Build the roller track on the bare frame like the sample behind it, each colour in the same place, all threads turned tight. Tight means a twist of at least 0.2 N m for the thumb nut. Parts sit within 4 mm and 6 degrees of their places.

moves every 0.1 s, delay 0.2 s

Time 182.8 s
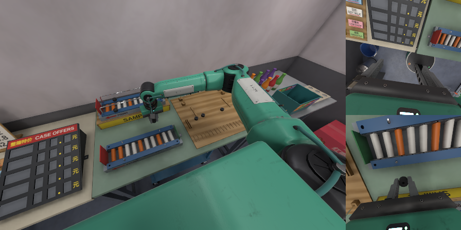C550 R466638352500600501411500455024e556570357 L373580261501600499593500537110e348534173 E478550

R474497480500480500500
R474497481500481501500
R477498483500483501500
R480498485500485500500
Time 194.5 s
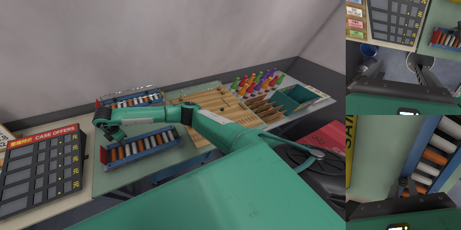C550 R426649325501600500568499426023e517608337 L374580262501600499593500537110e348533173 E478550

R500499499500479500509
R501499499500456500500
R501499500500445500500
R502499500499443500500
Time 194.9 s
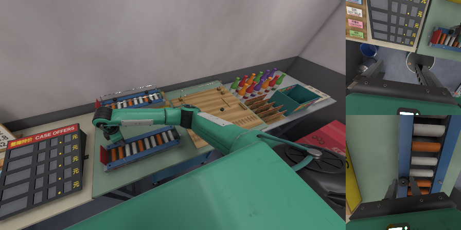C550 R426649325501600500569499427032e517606338 L374580262501600499593500537110e348533173 E478550

R502499500499443500500
R502499500499443500500
R501499500499442501500e499487506
R501499499499442501500
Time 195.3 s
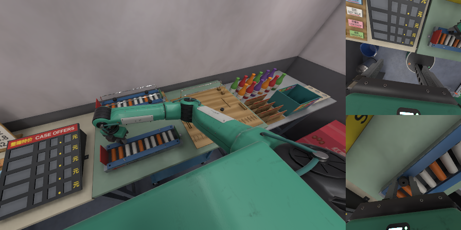C550 R426649325501600500600499501032e517598342 L374580262501600499593500537110e348533173 E478550

R501499499499443500500
R501499500500443500500
R501499499499443500500
R502498499499443500500
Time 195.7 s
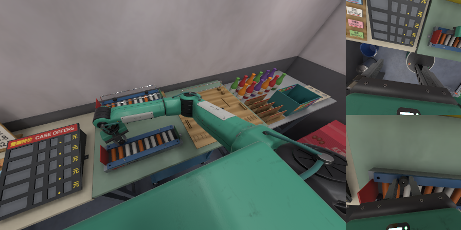C550 R426649325501600500566499575032e517592345 L374580262501600499593500537110e348533173 E478550

R502499499499442501500
R501499500499442501500
R501499500499443500500
R501498500499443500500
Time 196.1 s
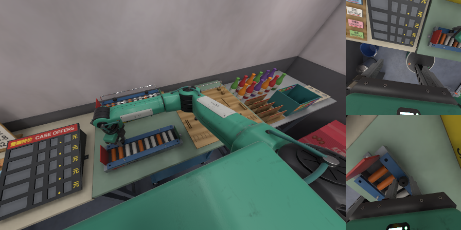C550 R426649325501600500488500599032e516587347 L374580262501600499593500537110e349533173 E478550

R501499499499442500500
R501499499499442500500
R501499499499443501500
R502499500499443501500
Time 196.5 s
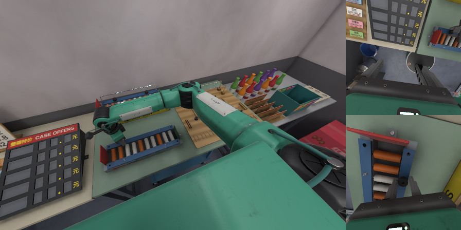C550 R426649325501600500419501558032e515582348 L374580262501600499593500537110e349533173 E478550

R502499500499442500500
R501499499500442500500
R501499499500443500500
R501499499499443500500
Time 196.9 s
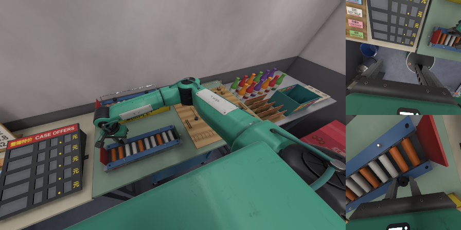C550 R426649325501600500405501468032e515578348 L374580261501600499593500537110e348533173 E478550

R501499500499443500500
R501499500499446500500
R501498500499465500500
hold
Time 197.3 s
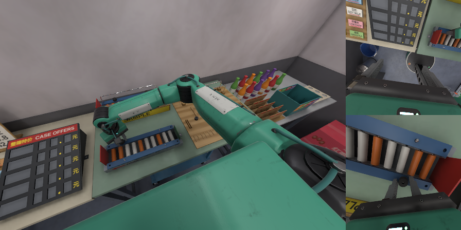C550 R426649325501600500450501414032e514575349 L374580262501600499593500537110e348533173 E478550

hold
hold
R502500499501523500483e502508499
R502500499501546500500
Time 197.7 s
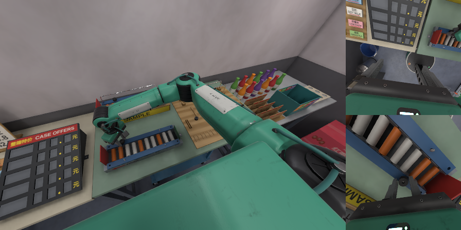C550 R426649325501600499469500405032e514575349 L374580262501600499593500537110e348533173 E478550

R502500499501557500500
R501500499501558500500
R501500499501558500500
R501500499501557500500
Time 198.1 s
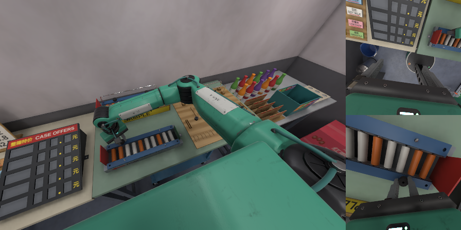C550 R426649325501600500418501442024e515578348 L374580261501600499593500537110e348533173 E478550

R501500499501557500500
R501500499501558499500
R501500499501558499500
R501500499501557500500
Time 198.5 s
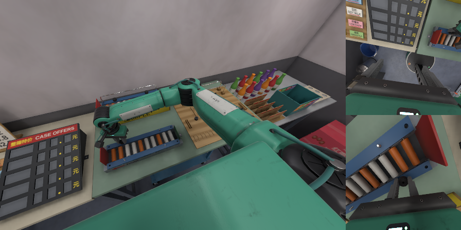C550 R426649325501600500402501521024e515582348 L374580262501600499593500537110e348533173 E478550

R501499499501557500500
R501499499501558500500
R501499499501558500500
R501499499501557500500e500515495
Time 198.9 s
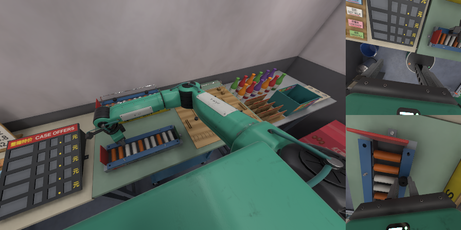C550 R426649325501600500460501592024e516585347 L374580262501600499593500537110e348533173 E478550

R501499499501557500500
R501499499501558500500
R501499500501558500500
R501499500501557500500
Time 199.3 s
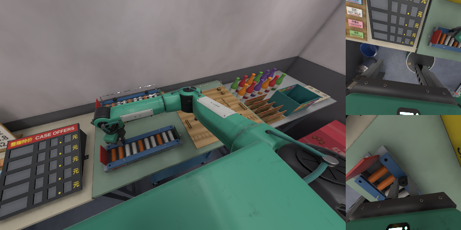C550 R426649325501600499531500595024e517591345 L374580261501600499593500537110e348533173 E478550

R501499500502557499500
R501499500502558499500
R501499500501558499500
R501499500501557499500
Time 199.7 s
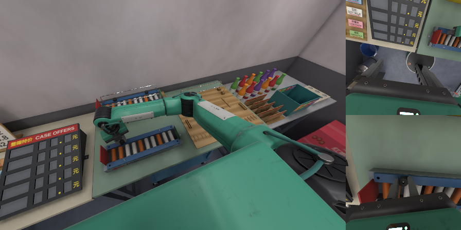C550 R426649325501600500591500541024e518597343 L374580262501600499593500537110e348533173 E478550

R501499500501557499500e497518490
R501499500501558500500
R501499499501558500500
R501499499501554500500
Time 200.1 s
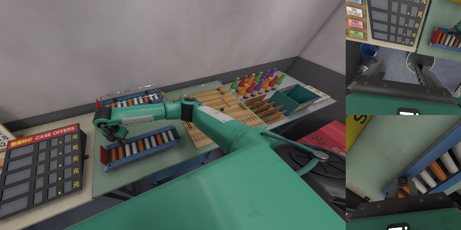C550 R426649325501600500592499460024e518604340 L374580262501600499593500537110e348533173 E478550

R501499499500534500500
R501499499500509500510
R501499499500479500508
R501499500499456500500
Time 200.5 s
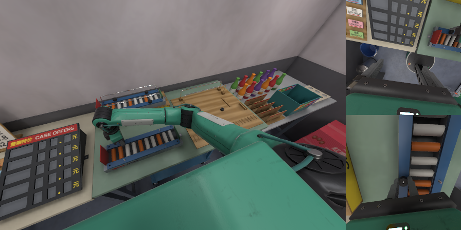C550 R426649325501600500552499414025e517608337 L374580262501600499593500537110e348533173 E478550

R501500500499445500500
R501499500499443500500
R502499499499442500500
R502499499499442501500
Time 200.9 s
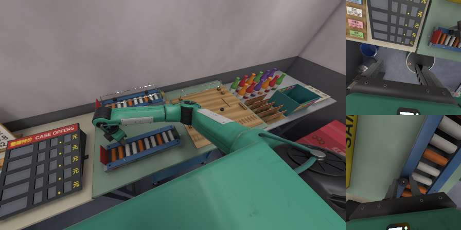C550 R426649325501600500596499470032e517602341 L374580262501600499593500537110e348533173 E478550

R501499499499442501500
R501499500499443500500
R501499500499443500500
R501499499499443501500
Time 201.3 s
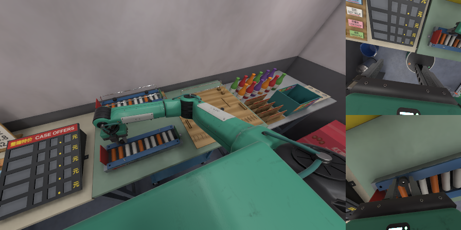C550 R426649325501600500591499542032e517595344 L374580262501600499593500537110e348533173 E478550

R502499499499443501500
R502499499499442501500
R501498500500442500500
R501499500500443500500
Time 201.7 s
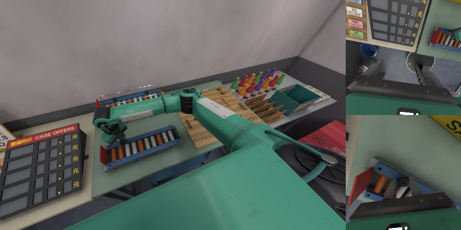C550 R426649325501600500520500598032e517589346 L374580262501600499593500537110e348533173 E478550

R501499500499443500500e498493501
R501499499499443500500
R501499499499443501500
R501499499499442501500
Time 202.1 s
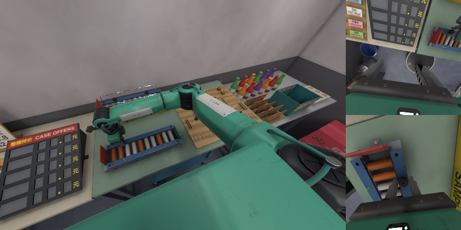C550 R426649325501600500449501586032e516585347 L374580262501600499593500537110e349533173 E478550

R502499500499442500500
R502499500499443500500
R501499499499443500500
R501499499499442500500
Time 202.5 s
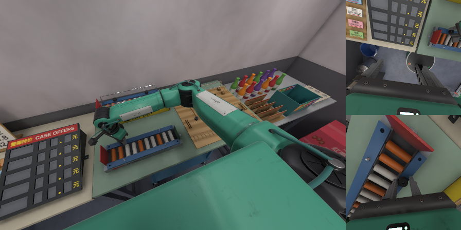C550 R426649325501600500402501520032e515580348 L374580261501600499593500537110e348533173 E478550

R501499499500442500500
R501498500499443501500
R501498500499443500500
R502499500500447500500
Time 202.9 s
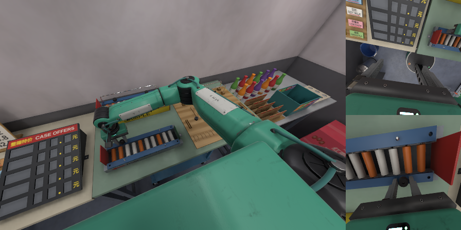C550 R426649325501600500420501441032e514577348 L374580262501600499593500537110e348533173 E478550

R501499499500466500500
R501499500500487500500
hold
R502499500500500500500
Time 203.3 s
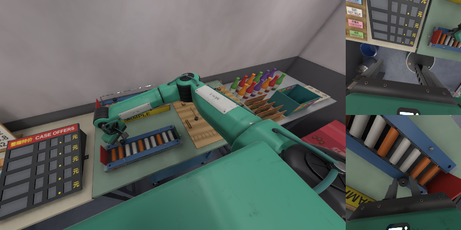C550 R426649325501600500468500405032e514575349 L374580262501600499593500537110e348533173 E478550

hold
R501499499500504500483
R501500499500523500500
R501500499501544500500
R501500500501555500500
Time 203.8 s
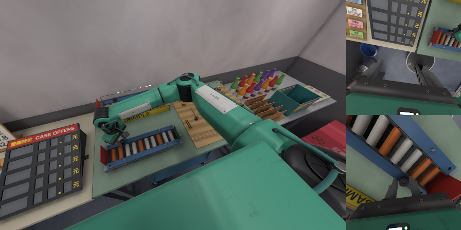C550 R426649325501600500457500410025e514575349 L374580262501600499593500537110e348533173 E478550

R501500500501558500500
R501500499501558500500e501512498
R501500499501558500500
R501500499501558500500
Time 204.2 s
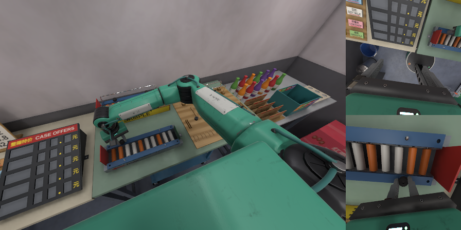C550 R426649325501600499408501460025e515579348 L374580262501600499593500537110e348533173 E478550

R501500499501557499500
R501500499501557499500
R501499499501558499500
R501499499501558499500
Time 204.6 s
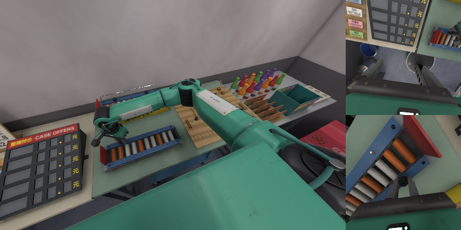C550 R426649325501600499409501541025e516582348 L374580262501600499593500537110e348533173 E478550

R501499499501557500500
R501499499501557500500
R501499499501558500500e500515495
R501499499501558500500
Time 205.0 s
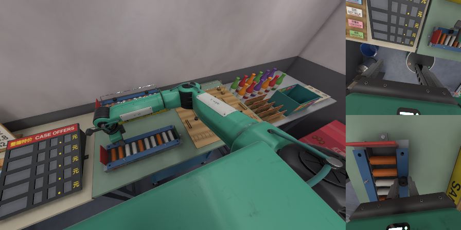C550 R426649325501600499469501595025e516586347 L374580262501600499593500537110e348533173 E478550

R501499499501557500500
R501499499501557500500
R501499500502557499500
R501499500502557499500
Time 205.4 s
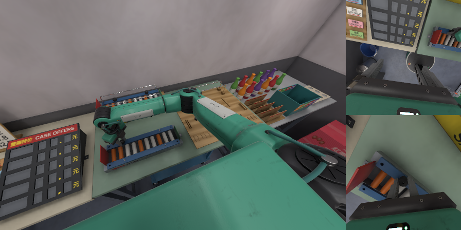C550 R426649325501600499550501587024e517592345 L374580261501600499593500537110e348533173 E478550

R501499500501558499500
R501499499501558499500
R501499499501558499500
R501499499501557499500
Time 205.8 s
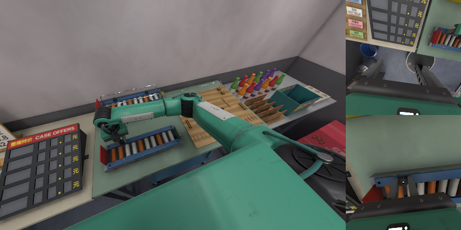C550 R426649325500600499598500521024e518598343 L374580262501600499593500537110e348533173 E478550

R501499499501557499500e497519489
R501499499501557499500
R501499499501554500500
R501499499500535500500
